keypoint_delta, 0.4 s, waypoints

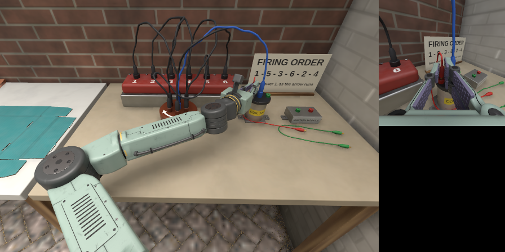R 220 316 587, 62 5 78, 78 -6 -62, 10. Base. Camera 1308, 0 64 76, 100 0 0

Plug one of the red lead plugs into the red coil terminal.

R500508500508500494492501507 B500500500
